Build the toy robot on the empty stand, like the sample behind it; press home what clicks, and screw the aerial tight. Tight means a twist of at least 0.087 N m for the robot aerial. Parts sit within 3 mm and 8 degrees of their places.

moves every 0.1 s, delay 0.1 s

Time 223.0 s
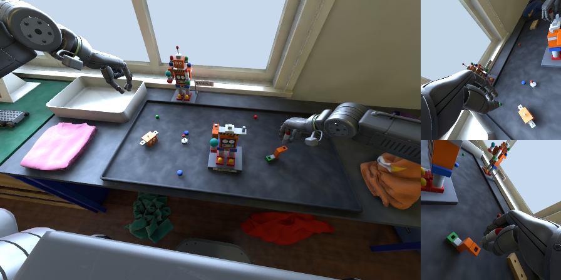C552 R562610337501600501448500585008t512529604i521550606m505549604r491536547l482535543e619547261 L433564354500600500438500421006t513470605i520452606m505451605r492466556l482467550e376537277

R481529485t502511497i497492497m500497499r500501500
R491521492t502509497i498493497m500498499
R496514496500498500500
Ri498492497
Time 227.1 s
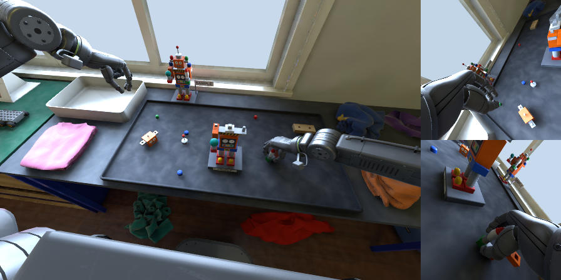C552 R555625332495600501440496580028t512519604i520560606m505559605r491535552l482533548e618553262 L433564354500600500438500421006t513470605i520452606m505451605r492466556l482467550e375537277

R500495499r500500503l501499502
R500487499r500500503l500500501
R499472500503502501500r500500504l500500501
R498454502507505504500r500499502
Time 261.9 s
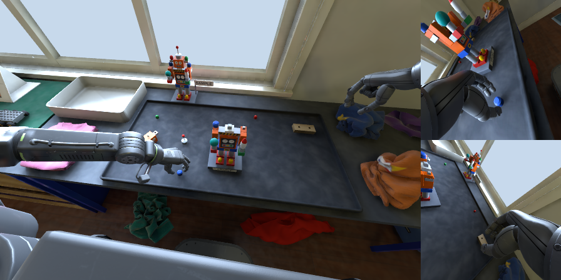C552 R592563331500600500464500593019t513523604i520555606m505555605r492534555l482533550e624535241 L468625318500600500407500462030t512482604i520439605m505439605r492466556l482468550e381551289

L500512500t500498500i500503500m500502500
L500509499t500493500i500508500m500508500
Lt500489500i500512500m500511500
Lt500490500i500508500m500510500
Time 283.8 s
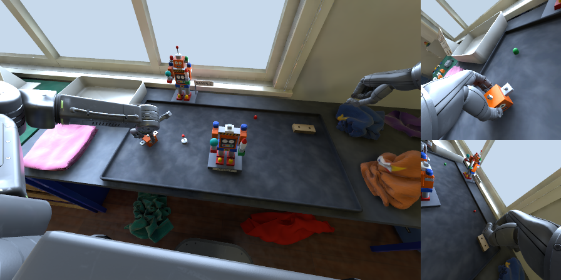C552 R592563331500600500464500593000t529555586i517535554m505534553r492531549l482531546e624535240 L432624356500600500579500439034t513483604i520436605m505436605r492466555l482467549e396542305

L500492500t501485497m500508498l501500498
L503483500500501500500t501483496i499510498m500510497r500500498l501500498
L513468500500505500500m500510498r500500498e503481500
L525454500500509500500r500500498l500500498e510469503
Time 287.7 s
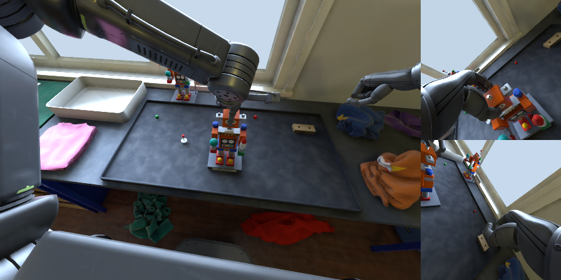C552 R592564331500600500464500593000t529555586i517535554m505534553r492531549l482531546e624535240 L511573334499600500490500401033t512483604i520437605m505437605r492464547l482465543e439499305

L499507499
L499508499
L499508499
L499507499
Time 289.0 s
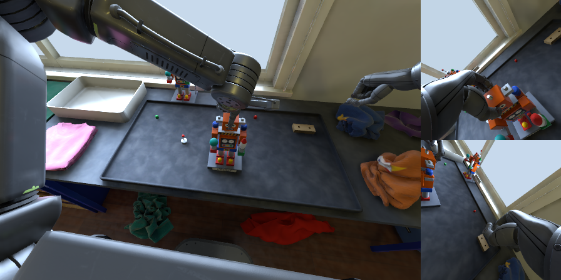C552 R592564331500600500464500593000t529555586i517535554m505534553r492531549l482531546e624535240 L511577334497600500490500400032t512483604i520438605m505438605r492464547l482465543e441500306

L499501499t505464485i498518495m500518493l500500501
L499502499t506456478i497523493m499523490
L498503499t506456477
L498504499t507455476i498524492m499524490l500500499
L498505500t506457478m500523490
Lt505460481i499522493m501522491
Lt504465485i498518495m501518493
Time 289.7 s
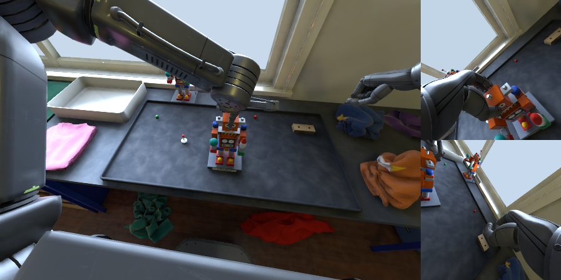C552 R592564331500600500464500593000t529555586i517535554m505534553r492531549l482531546e624535241 L511577334498600500490500400031t512482604i520438605m504438605r492464547l481465543e441500307

Lt503469488i498516496m501516495
Lt503472491i498514497m499514496
Lt503475492i499512497m499512496
Lt503476493i499511498m499512497
hold
L499505499t503470490i498514497m499515496
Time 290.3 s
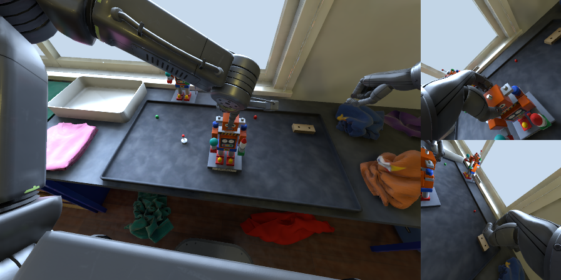C552 R592564331500600500464500593000t529555586i517535554m505534553r492531549l482531546e624535241 L511577334497600500490500400032t512483604i520438605m505438605r492464547l481465543e441500307

L499507499t505463484i498519495m499519493
L498508499t505460482i498520494m499520492
L498509499t506459481i498521494m500521492
L498510499
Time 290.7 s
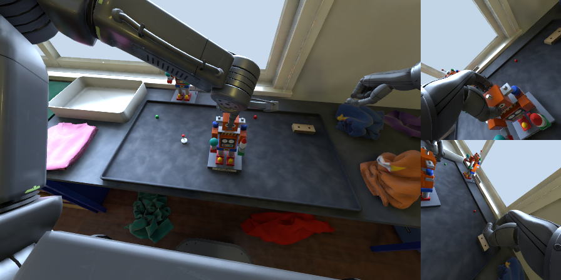C552 R592564331500600500464500593000t529555586i517535554m505534553r492531549l482531546e624535241 L511578334498600501490501400031t512482604i520438605m505438605r492464547l481465543e441501307

L498511499
Lt505462483i498520494m499520492
Lt504465486i498518495m499518494
Lt504467488i498517496m499517495
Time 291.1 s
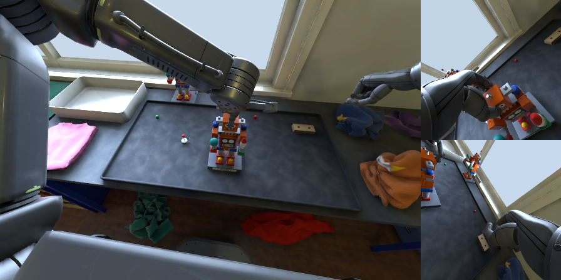C552 R592564331500600500464500593000t529555586i517535554m505534553r492531549l482531546e624535241 L511578334498600501491501400031t512482604i521438605m506438605r492464547l481465543e441501307

Lt504468489i498515496m499516495
Lt504470490i498515497m498515495
Lt503471491i498514497
Lt503472491i498513497m499514496
Rt499495505i500495510m499499504
Rt497481515i500500533m499501522r500501501
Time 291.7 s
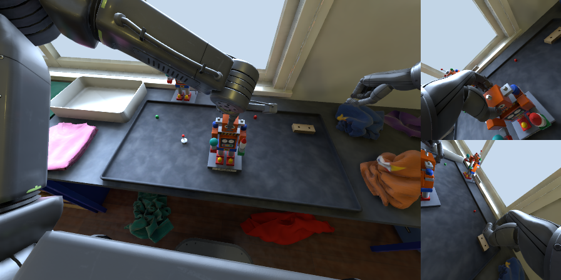C552 R592564331500600500464500593000t529555586i517535554m505534553r492531549l482531546e624535241 L511579334498600501490500400032t511483604i520438605m505438605r492464547l481465543e441501307

Rt491455520i502524549m500522544r500501503l500500501
Rt489449514i504557541m501550546r500502505l501500501
Rt488459505i503554520m501549530r500502505l501501504
Rt490473497i501531501l501501503
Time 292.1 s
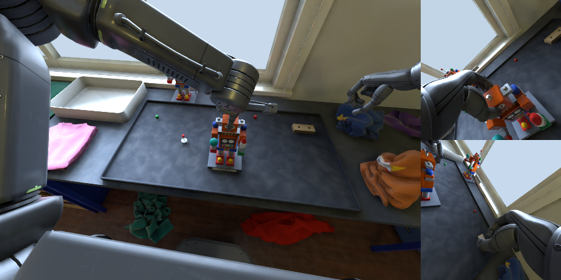C552 R592564331500600500464500593043t521510607i520569607m505563603r492533553l482531547e624535241 L511579334498600501491500400032t511483604i520438605m506438605r492464547l481465543e441501307

Rt493485497i500510497m500517500l501501501
Rm500509499l500501501
Ri500506498
Lt505463485i498519495m499519493
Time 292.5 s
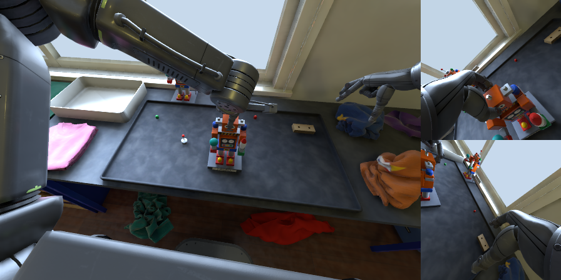C552 R592564331500600500464500593081t513490603i520585606m505588605r492534555l482532549e624535241 L511579334498600501491500400032t511483604i520438605m506438605r492464547l481465543e441501307

Rm500501500 Lt506461483i498520494m499520492
Lt506460482
Lt506461483
hold
Lt505462484i497519495m499519493
hold
Lt504465487i497517496m499517495
Lt504467488i498516496m499516495
Lt504469489i498515496m499515495
Lt504470490
Lt504471491i498514497
Lt504467488i498516496m499516495
Lt505465487i498517496m499517494
Lt505464485i498518495m499518493
Lt505462484i498519495m499519493
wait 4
Lt505463485m499518494
hold
Lt505464486i499518495
hold
hold
R496499505500501500500t500508501i500496500m500496500 L499502499t505465486i498517495m499517494
R491500511500503500500t500514501i500491500m500490500 L499500499t503473492i498513497m499513496
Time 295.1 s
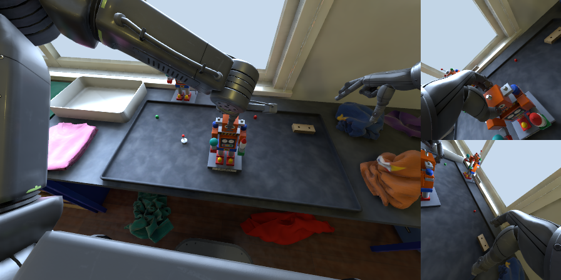C552 R592564331500600500464500593081t512490603i520587605m505590605r492534555l482533550e624535241 L511579334498600501491500400032t511483604i521439605m506438605r492464547l481465543e441501307

R483509524500506500500t500515501i500490500m500488500 L499499499t501491498i499504499m500505499
R475521535500509500500t500512500i500493499m500488500 Lt500501500i500499500m500499500
R468534546500511500500t500513500i500492499m500488500 Lt500501500i500499500m500499500
R463544553501513500500t500514500i500489500m500488500 Lt500501500i500498500m500498500
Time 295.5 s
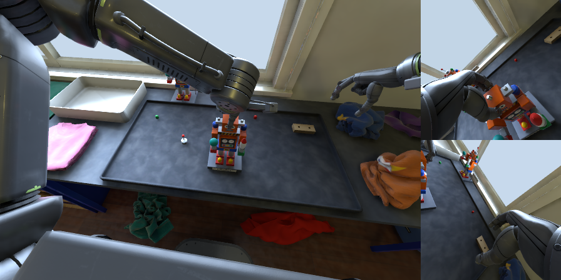C552 R588567339500600500470500595057t513506604i519576605m505576605r492534555l482533550e621533250 L511578334497600500491500400035t511485604i521437605m506437605r492464547l481465543e441501307

R460550556501514500500t500507500i500488500m500488500e474495561 Lt500501500i500498500m500498500
R459554557501514500500t500504500i500489500m500490500 L499499499t500506500i500494500m500495500r500501501l500500501
R459556556501514500500t500503500i500495500m500495500 L499492499t501507500i500493500m500494500r500501504
R460557556501514500500i500496500m500497500 L496483500t501496500i499503500m499503500r500502508l501502507
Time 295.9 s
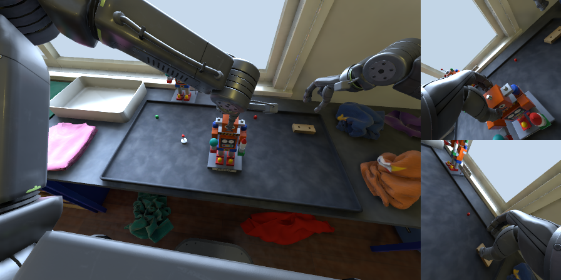C552 R576582356500600499484501599033t513516605i519562605m505562605r492534555l482533550e613532269 L511579334497600500490500400042t511488604i521433605m506433605r492465548l481465543e441501307

R461559555502514499500t500503499m500498499 L485475503500503500500t501494500i499505500l501502507
R461559554502513499500t501514497i500492499m500492498r500500498l500500498e446525560 L470470507500506499500m499505500e458492487
R461560553502513499500t500503500i500498500m500498500r499500500l501500500e441531557 L448469512500511499500t500495500i500505500m500505500e433498482
R462560552501513500500t500498501i500501500m500501501r500500501l500500501e435537552 L430471517500515499500t500497500i500501500m500502500e414507476
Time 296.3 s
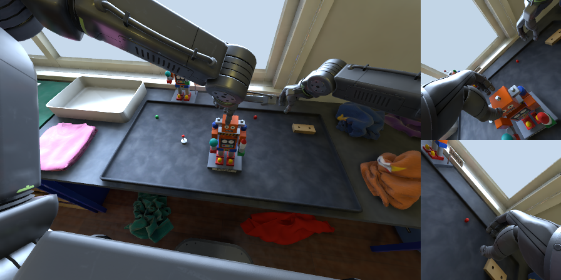C552 R565600373500600499498501600020t513524603i520557605m505557604r492534554l482533549e598538287 L506571335497600500487500401035t513484604i520436605m505436605r492466555l482467550e430498303

R465558547501512500500l500500501e435541544 L417475520500518499500t501482496i499509499m500509498r500500499l500500499e404520470
R470553540502510500500 L411479522500519499500t500499500i500501500m500501500r500500501l501500500e404531465
R478544529502508500500t500498500 L409483522500519499500t501486497i499508499m500508498r500500499l500500499e410541461
R485533519 L409485522500519499500t500508502i501498501m500498501r500500501l500500501
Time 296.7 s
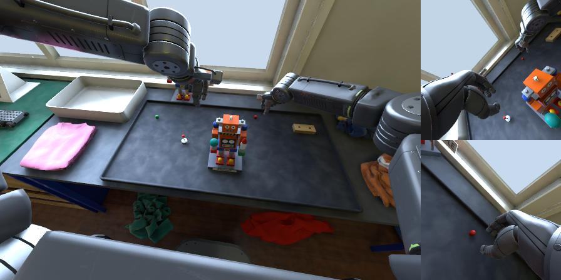C552 R556618387500600499510501599027t513520605i520559605m505559605r492534556l482533550e580550299 L483563342499600500469500405020t513475603i519442605m505442604r492466555l482467550e401505293

R492522511 L409489522501520500500t500506501e432557463
R496513506501502499500 L410492523501520500500
L414498522501518500500
L423502519500516500500
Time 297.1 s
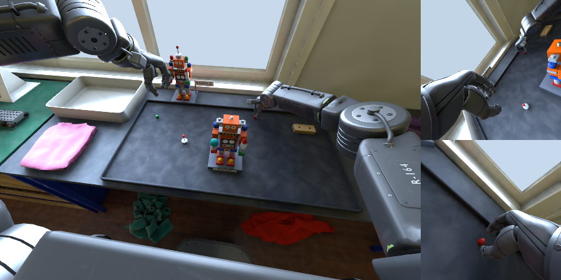C552 R553625392500600500514500599028t513519604i520559605m505559605r492534556l482533550e573555301 L455560349500600500450500413027t513480604i520441606m505441605r492466556l482467550e382523282

L440507514500513501500
R501500498 L459510509500510501500
L476509505
L487507502
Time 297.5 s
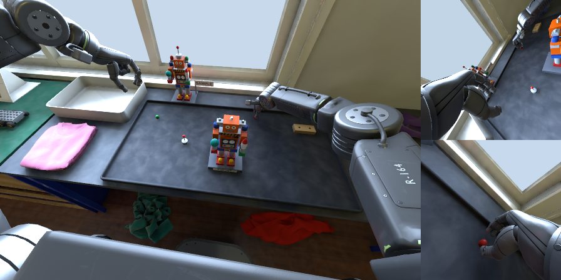C552 R553625392501600500514500599028t513519604i520559605m505559605r492534556l482533550e573556301 L437562354501600500439500421027t513481604i520440606m505441605r492466556l482467550e377531277

L494503501
hold
hold
hold
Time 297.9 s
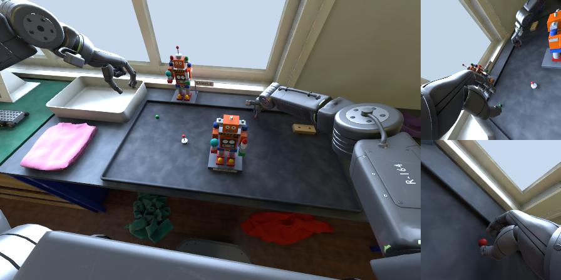C552 R553626392501600500514500599028t513519604i520559605m505559605r492534556l482533550e573556301 L434564355500600500438500422027t513481604i520440606m505441605r492466556l482467550e377531277

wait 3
R501499498 L503499498
hold
L503499498
hold
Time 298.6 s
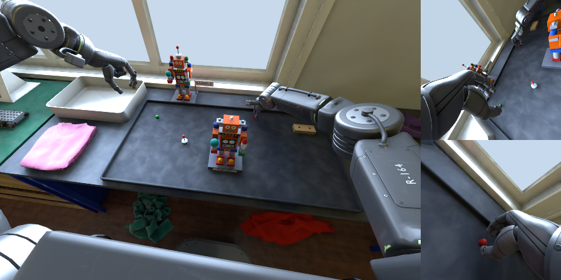C552 R553626392501600500514500599028t513519604i520559605m505559605r492534556l482533550e573555301 L434564355500600500438500422027t513481604i520440606m505441605r492466556l482467550e377531277

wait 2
R502503498500500501500
R502508498
R502512497
R501514498t500503500i500497500m500497500
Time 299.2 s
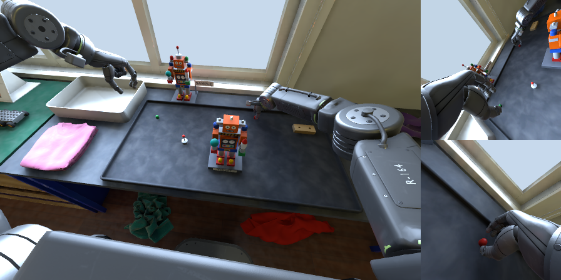C552 R553627392500600500514500599028t513519604i520559605m505559605r492534556l482533550e573557301 L435564355500600500438500422027t513481604i520440606m505441605r492466556l482467550e377531277

R501510498t500505500i500495500m500495500
Rt500505500m500495500
R500502498t500505500i500495500m500495500
Rt500504500i500495500m500495500
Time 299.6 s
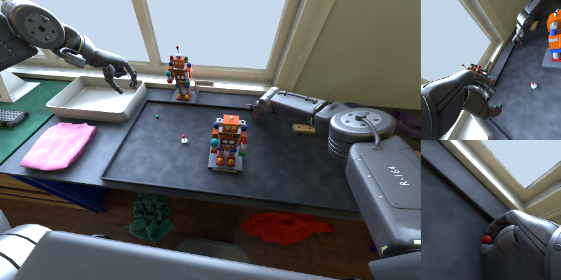C552 R553630392500600500514500599019t513523605i520555605m505555605r492534556l482533550e572558301 L435564355500600500438500422027t513481604i520440606m505441605r492466556l482467550e377531277

Rt500505500i500495500m500495500
Rt500506500i500495500m500495500
Rt500506500i500495500m500496500
Rt500503499i500499499m500499499
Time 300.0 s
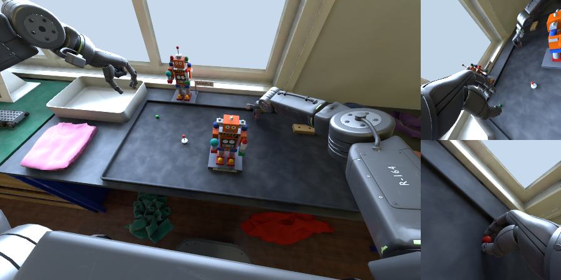C552 R553630392500600500514500599012t512525605i520550606m505549606r492534556l482533550e572559301 L435564355500600500438500422027t513481604i520440606m505441605r492466556l482467550e377531277

Rt501508497i500497498m500498498r500500499
R501502499t501513495i499495497m500496497r500500497l501500498
Rt502516495i499494498m500494498
R501500499
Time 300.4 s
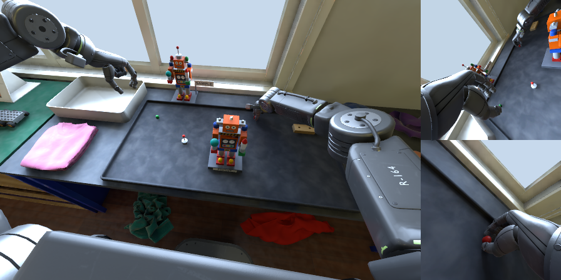C552 R553630392500600500514500599009t512527604i520549605m505548604r492534554l482533549e572559301 L435564355500600500438500422027t513481604i520440606m505441605r492466556l482467550e377531277

R500492498t502513496r500500498l501500498
R498481496501499500500i498493498r500500498
R491463488501498500500m499494497r500500498l500500498
R483447478501497500500
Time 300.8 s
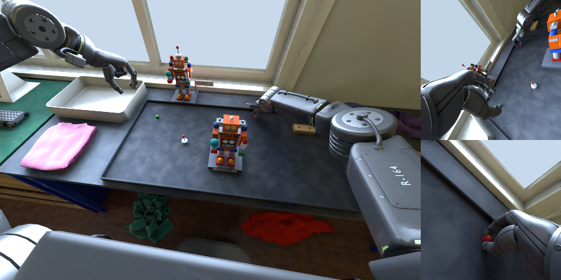C552 R553627391500600500514500599009t513528604i520550605m505548605r492534552l483533547e575555301 L435564355500600500438500422027t513481604i520440606m505441605r492466556l482467550e377531277

R473436466500496500500r500500498l500500498e529450489
R466431457500495500500e527447487 Le502497502
R460431450499493500500e522449486
R457432446499493501500t501512496i499492497r500501498l500501499e517451485
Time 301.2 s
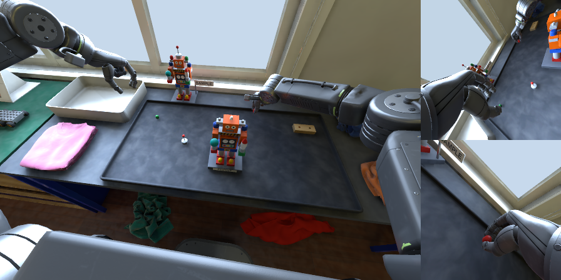C552 R544608382500600501510499600008t513528604i519550605m505548605r492534550l483533545e584539297 L435563355500600500438500422027t513481604i520440606m505441605r492466556l482467550e377531277

R455435443499492501500
R453437442499492500500
R452440440499492500500
R451442439499492500500t500513496m500495498r499501499l500501499e495462490
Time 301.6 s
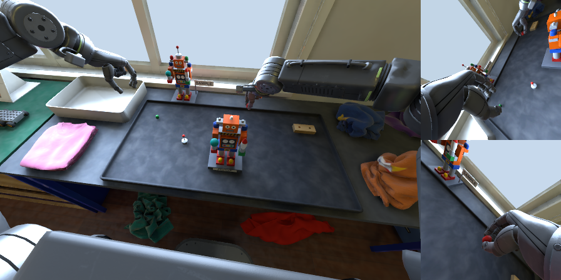C552 R530589366500600501502499600008t513528604i520549605m505548605r492535548l482534544e587526293 L435563355500600500438500422027t513481604i520440606m505441605r492466556l482467550e377530277

R449447437499492500500e490463491
R448452437499492500500e485464493
R452464441499492500500e482471496
R458477447499493500500
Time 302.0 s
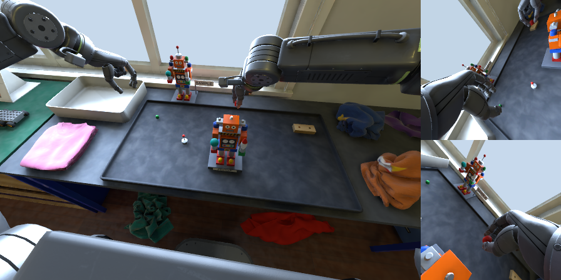C552 R515573347500600501494499600008t512528604i520549605m505548605r491535547l482535543e584515290 L435563355500600500438500422027t513481604i520440606m505441605r492466556l482467550e377530277

R469493461499495500500
R480504474
R489509485499498500500
R495508492
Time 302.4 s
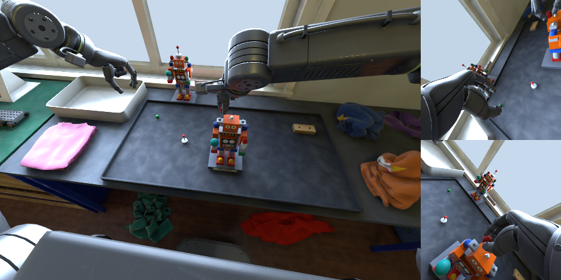C552 R505570336500600501488499599008t512528604i520549605m505548605r491535547l482535543e580513291 L435563355500600500438500422027t513481604i520440606m505441605r492466556l482467550e377530277

hold
hold
hold
hold
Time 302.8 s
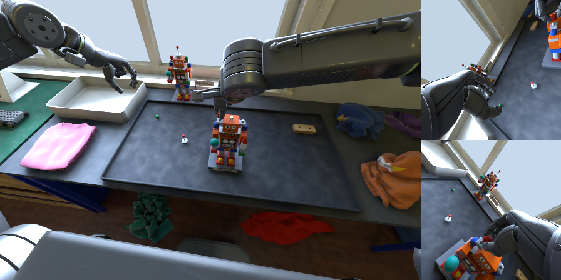C552 R504572335500600500488500599008t512528604i520549605m505548605r491535547l482535543e579513291 L435563355500600500438500422027t513481604i520440606m505441605r492466556l482467550e377530277

R501500499
R501501499501500500500t502512496r500501499
R501503499
R501504499
R501506499501500500500
R501506499
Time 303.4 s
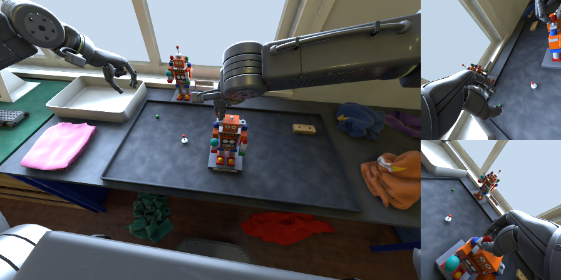C552 R504573335500600501487499599008t512528604i520549605m505548605r491536547l482535543e579514292 L435563355500600500438500422027t513481604i520440606m505441605r492466556l482467550e377530277

R501505499
R501504499
R501504499
R501504499
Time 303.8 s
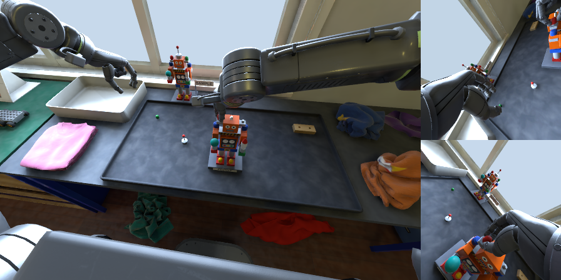C552 R504575335500600501487499599008t512528604i520549605m505548605r491536547l482535543e579514292 L435563355500600500438500422027t513481604i520440606m505441605r492466556l482467550e377530277

R501504499
hold
hold
R501501499
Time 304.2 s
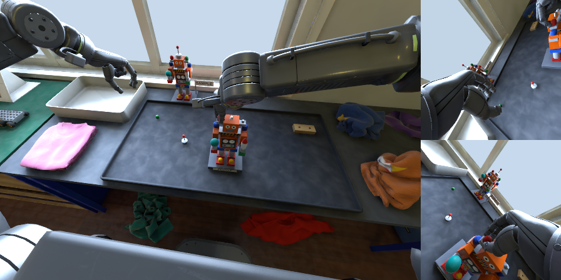C552 R504576335500600502487498599008t512528604i520549605m505548605r491536547l482535543e579515292 L435563355500600500438500422027t513481604i520440606m505441605r492466556l482467550e377530277

hold
hold
Rt501506499i499496499m500497499 L501504504
Rt500501500i500500501m500500501 L500510510500498500500
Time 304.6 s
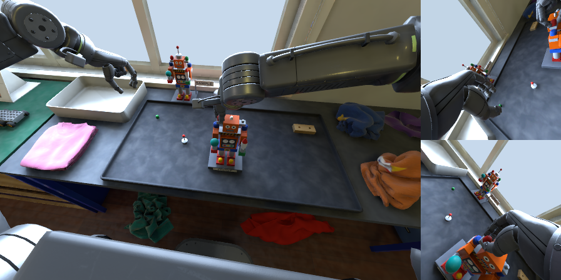C552 R504576335500600502487498599009t512527604i520549605m505548605r491536547l482535543e579515293 L435564355500600500438500422027t513481604i520440606m505441605r492466556l482467550e377530277

Rt500499500i500501500m500501500 L499526521500496500500
Rt500499500i500502500m500502500 L498542531500493500500
Rt500498499i500502499m500503499 L497558539501492500500
R501499499t500497500i500503500m500503500 L497568544501490500500
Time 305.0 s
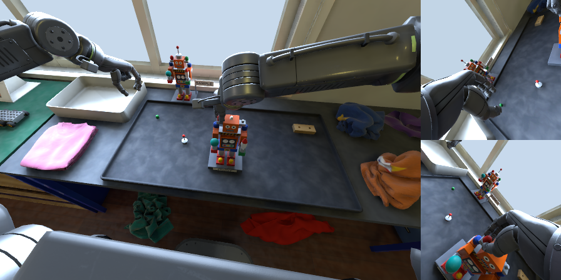C552 R504576335500600502487498599013t512525604i520551605m505550605r491536547l482535543e579515293 L434574364500600499442500419027t513481604i520440606m505441605r492466556l482467550e380531282

R501493499t500495500i500504500m500505500 L497574546501490501500
R503485498i500502500m500502500 L497576546501490501500
R516477498500499500500i500501500e514489487 L497578546501490501500
R531472497500498500500 L497577544501490500500
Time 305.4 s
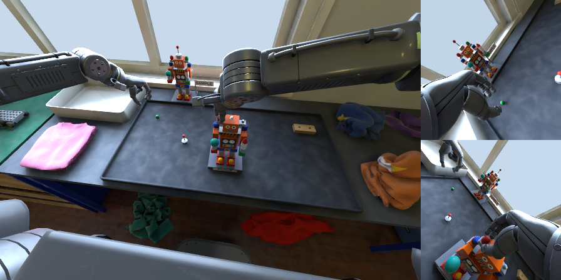C552 R505573335500600502487498599020t512521604i520554605m505554605r491536547l482535543e580514291 L433597378500600499450499413027t513481604i520440606m505441605r492466556l482467550e387535294

R552471497500496500500t500501500i500501500m500502500r500499502l500500501 L497573540501491500500
R569473496499495500500t500502500r500499503l500499503 L498566535502492500500
R581477496499494500500i500501500r500498506l501498504 L498553527502494501500
R586481495499493500500l500499504e565519445 L499540519
